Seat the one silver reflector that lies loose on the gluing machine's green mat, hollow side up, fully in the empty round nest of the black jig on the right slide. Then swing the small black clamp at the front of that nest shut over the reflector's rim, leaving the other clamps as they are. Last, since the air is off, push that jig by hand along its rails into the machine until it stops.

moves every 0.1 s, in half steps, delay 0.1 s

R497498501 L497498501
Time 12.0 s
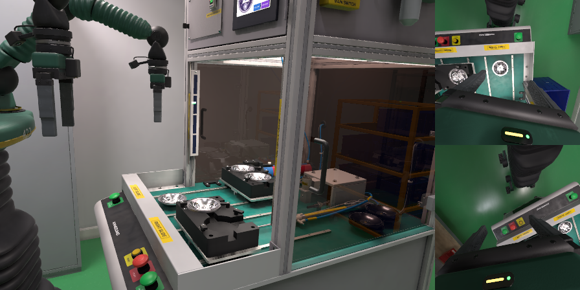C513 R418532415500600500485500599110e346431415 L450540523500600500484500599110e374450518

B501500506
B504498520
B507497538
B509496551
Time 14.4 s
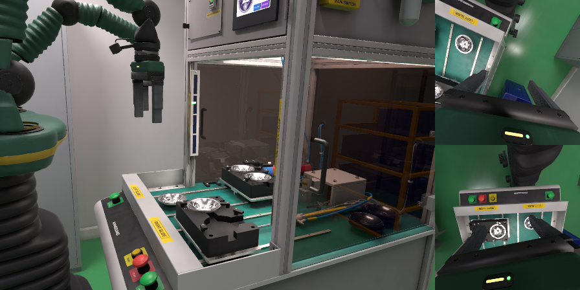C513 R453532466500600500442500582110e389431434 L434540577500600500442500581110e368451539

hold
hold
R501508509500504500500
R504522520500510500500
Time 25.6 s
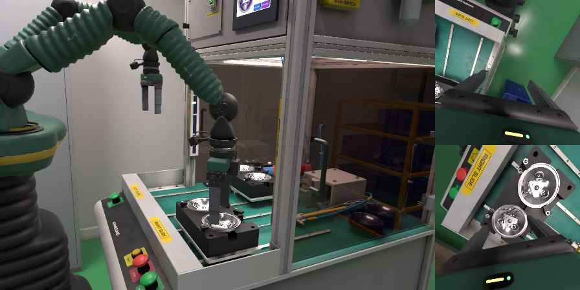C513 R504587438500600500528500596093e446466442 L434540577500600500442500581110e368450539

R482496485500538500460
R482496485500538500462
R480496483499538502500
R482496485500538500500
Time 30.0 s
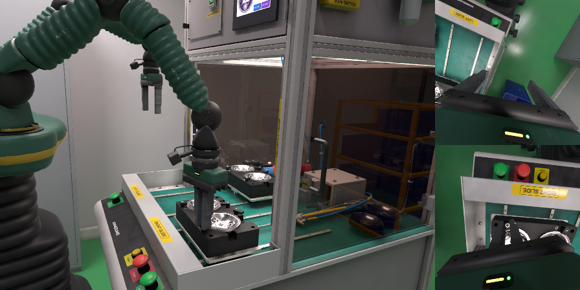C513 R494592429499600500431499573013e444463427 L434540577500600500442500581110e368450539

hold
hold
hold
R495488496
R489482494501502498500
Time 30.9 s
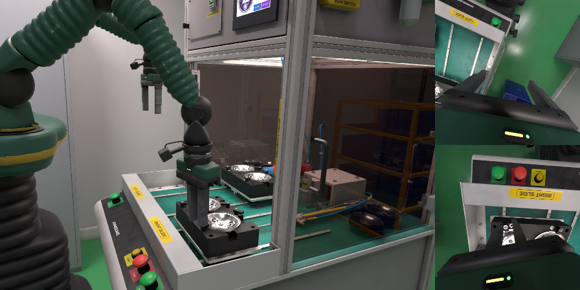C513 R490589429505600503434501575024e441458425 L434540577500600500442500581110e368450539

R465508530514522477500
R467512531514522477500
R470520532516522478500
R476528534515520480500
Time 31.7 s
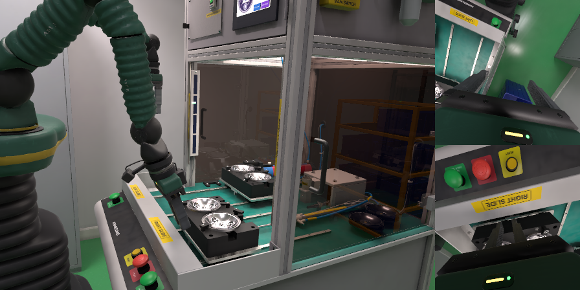C513 R481597441533593515458500591024e440458417 L434540577500600500442500581110e368450539

R513500511
R516498509
R521496513501500498500
R534496518
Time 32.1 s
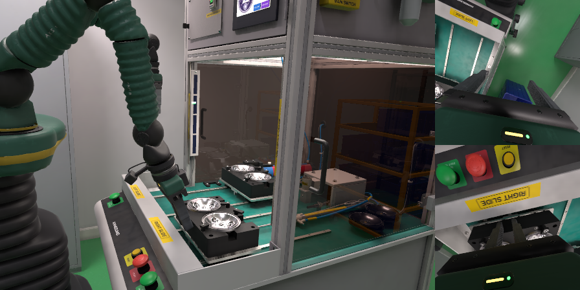C513 R483598443533593516458499591024e441460417 L433539576500600500442500581110e368450539

R553496526502500494500
R569496533503500492500
R582496540503502491500
R587496542503500491500
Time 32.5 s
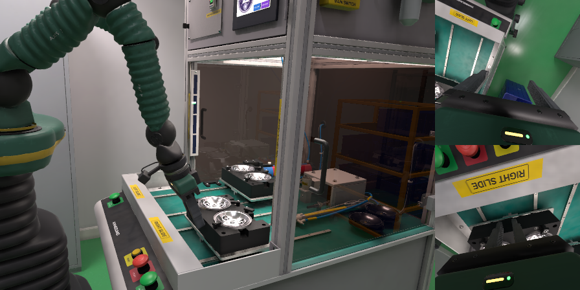C513 R492598447534592517458500591024e443462421 L433539576500600500442500581110e368451539

R589496542503500491500
R589494542503500491500
R589494542505500491500
R591494543506500489500
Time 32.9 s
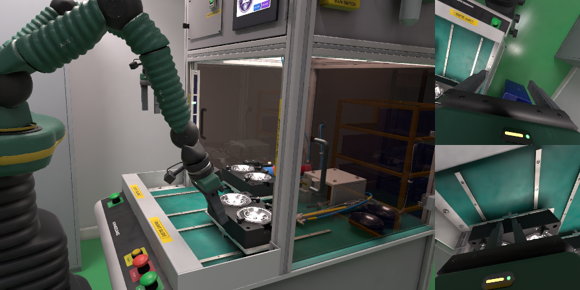C513 R509599455538591518458500591024e448468427 L433539577500600500442500581110e368451539

R591492543504502489500
R590492540504502489500
R589492542504500489500
R590492540504500489500
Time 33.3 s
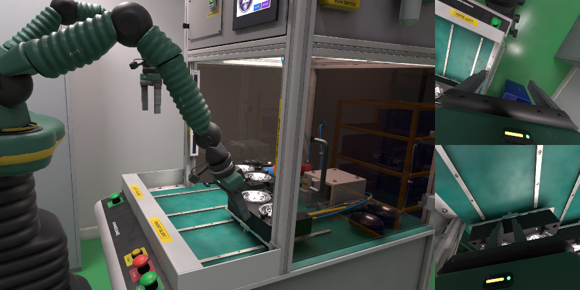C513 R525599462542589520458499591025e452475433 L433540577500600500442500581110e368451539

R590492540504500489500
R586492539
R573490533503502491500
R559490526
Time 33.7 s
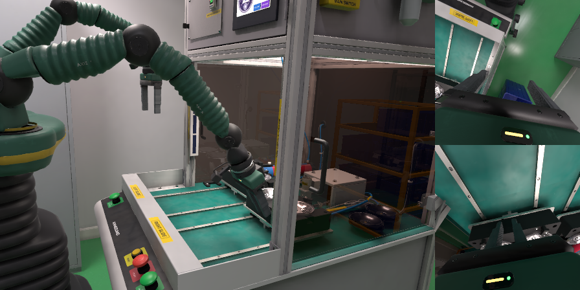C513 R541599470544587522458499591024e455485439 L433539577500600500442500581110e368450539

R542490518503500492500
R532490513
R524490510
R524490510
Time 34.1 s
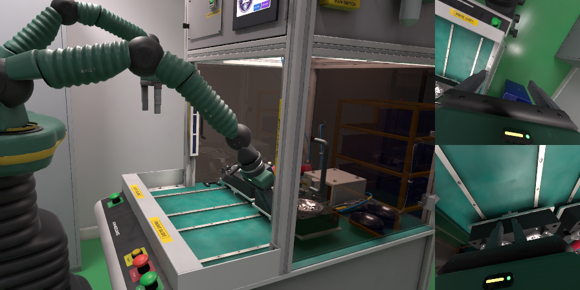C513 R547599473546586522457499590025e456491442 L433540577500600500442500581110e368450539

R526490511
R526490511
R524490510
R522490509
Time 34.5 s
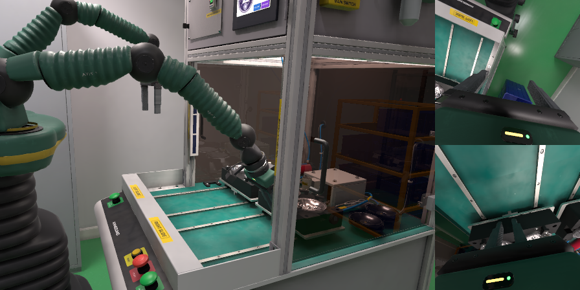C513 R550599474546586522458499591025e457494443 L433540577500600500442500581110e368450539

hold
hold
hold
hold
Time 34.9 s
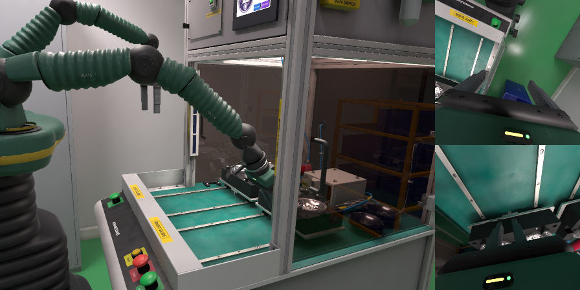C513 R550599474545586522458499591025e457496444 L433539577500600500442500581110e368450539

hold
R511488504
R499486497
R473482485
R442476472501500496540
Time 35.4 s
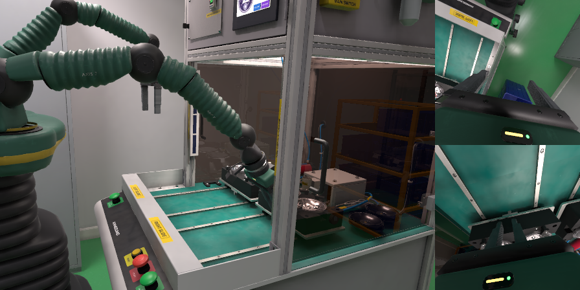C513 R550599474546586522458499591024e457494443 L434540577500600500442500581110e368451539

R415470464501500498540
R406462458500500500540
R404462458500500500540
R406462458499500502540
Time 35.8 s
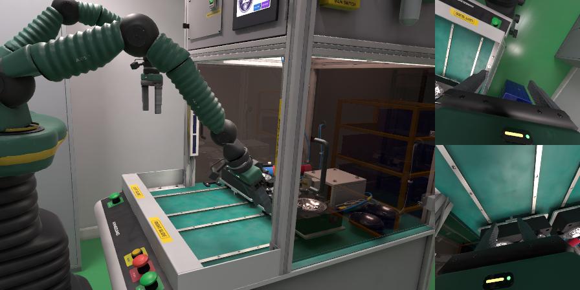C513 R536594467548585523458500591058e453477435 L434540577500600500442500581110e368450539

R408462459499500502537
R408462459
R408462459
R408462459
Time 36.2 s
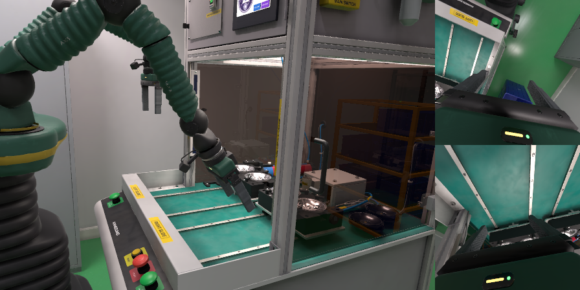C513 R517586459549584522458500591110e444463425 L434540577500600500442500581110e368450539

R416464462e453458451
R425470467e456466456
R447478476e468476470
R465486486e480484485
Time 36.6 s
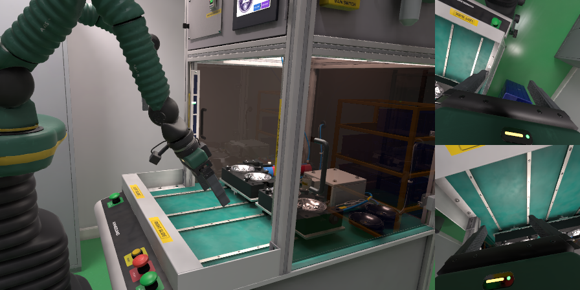C513 R500579451549585522458500591110e434453415 L433540577500600500442500581110e368450539

R483492494e491494495
Re498498499
hold
R498496499
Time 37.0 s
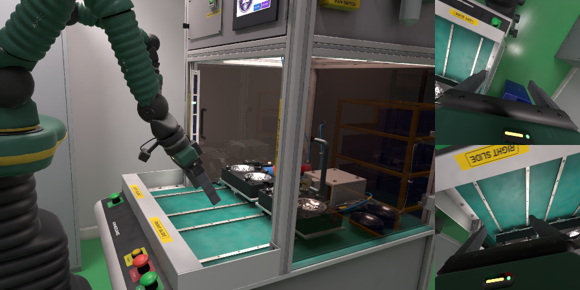C513 R496578449548585522458500591110e431451413 L434540577500600500442500581110e368451539

hold
hold
hold
hold
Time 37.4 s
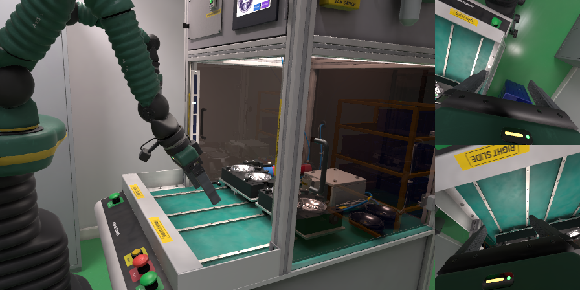C513 R496578449548585522458500591110e431451413 L434540577500600500442500581110e368450539

hold
hold
hold
hold
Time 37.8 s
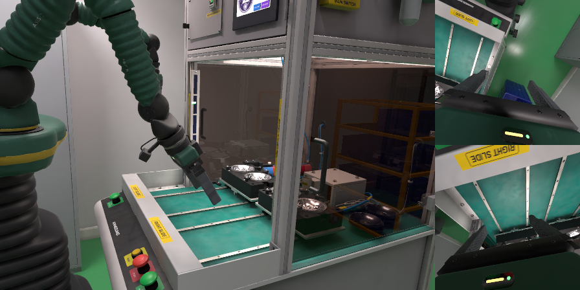C513 R496578449548585522458500591110e431451413 L434540577500600500442500581110e368450539

hold
hold
hold
hold
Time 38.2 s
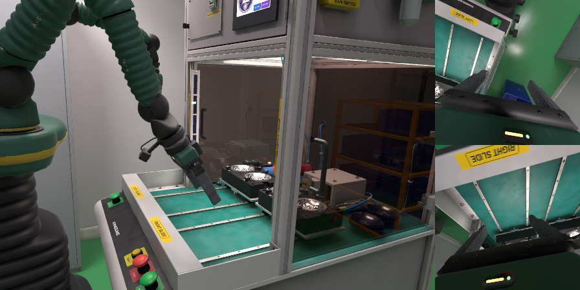C513 R496578449548585522458500591110e431451413 L434540577500600500442500581110e368450539

hold
hold
hold
hold
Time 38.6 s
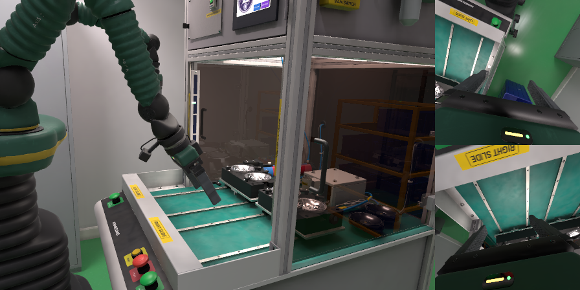C513 R496578449548585522458500591110e431451413 L434540577500600500442500581110e368450539

done
